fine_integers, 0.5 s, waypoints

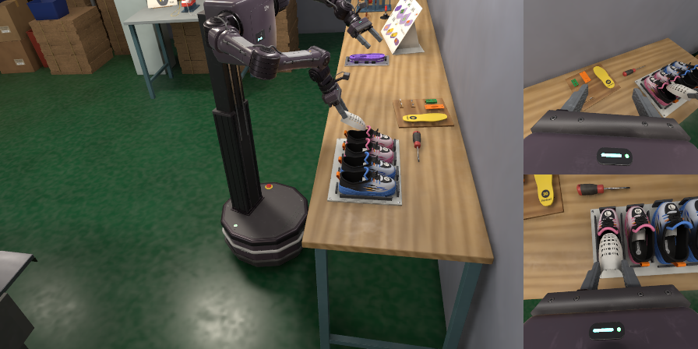R 502 -19 181, 45 15 -88, 32 -95 0, 38. L 489 353 341, 79 -21 -57, -26 -97 0, 82. Base. Camera 1085 -1460 1061, -47 65 -60, 85 51 -12
50223,-1871,18067,-29339,-4801,-7451,3824,48949,35311,34078,26591,-3467,13830,8210,0,0,0

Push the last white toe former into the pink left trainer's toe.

53051,-753,13067,-29299,-4794,-7477,3510,48926,35213,34063,26592,-3471,13820,8210,10,51,-4
